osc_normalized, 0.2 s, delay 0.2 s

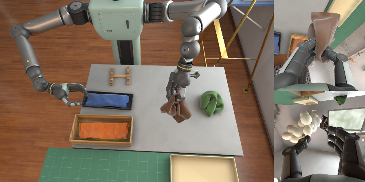R 584 -149 1000, 26 96 -9, -97 26 0, 45, tips 0 -32 145, 23 30 147, 0 30 147, -23 30 147. L 638 303 1090, 47 -18 -87, 83 41 37, 0, tips 0 10 144, 23 6 144, 0 -8 149, -23 1 144. Base. Camera 1098 184 1870, -54 -5 -84, -4 100 -4

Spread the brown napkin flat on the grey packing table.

[0.000, 0.000, 0.000, 0.000, 0.000, 0.000, 0.28, 0.000, 0.000, 0.000, 0.000, 0.000, 0.000, 0.000, 0.000, 0.000, 0.000, 0.000, 0.000, -0.034, -0.220, 0.116, -0.020, -0.031, -0.143, 1.00, 0.000, 0.000, 0.000, 0.000, 0.000, 0.000, 0.000, 0.000, 0.000, 0.000, 0.000, 0.000, 0.000, 0.000, 0.000]
